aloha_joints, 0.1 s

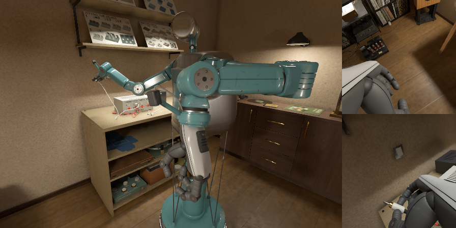R joints 60 13 20 71 134 75 -75, 631 -592 1128, 76 -34 -56, -46 -88 -9, 2, tips 17 34 106, 19 56 108, 7 45 63. L joints 100 106 -94 106 -103 84 -56, 336 593 1028, 43 -33 -84, 38 -78 50, 13, tips 17 -27 106, 17 -66 108, 6 -44 74. Torso joints 346. Base. Camera 421 883 1276, -26 -92 -29, -96 27 1
[1.751, 1.848, -1.646, 1.849, -1.805, 1.462, -0.972, 0.13, 0.017, -0.027, 0.106, 0.017, -0.066, 0.108, 0.006, -0.044, 0.074, 1.042, 0.226, 0.345, 1.235, 2.341, 1.309, -1.306, 0.02, 0.017, 0.034, 0.106, 0.019, 0.056, 0.108, 0.007, 0.045, 0.063, 0.346, 0.000, 0.000, 0.000]

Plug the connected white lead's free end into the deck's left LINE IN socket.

[1.751, 1.848, -1.646, 1.849, -1.805, 1.462, -0.972, 0.13, 0.017, -0.027, 0.106, 0.017, -0.066, 0.108, 0.006, -0.044, 0.073, 0.980, 0.211, 0.424, 1.406, 2.408, 1.478, -1.473, 0.00, 0.018, 0.044, 0.101, 0.021, 0.046, 0.102, 0.007, 0.045, 0.063, 0.346, 0.000, 0.000, 0.000]
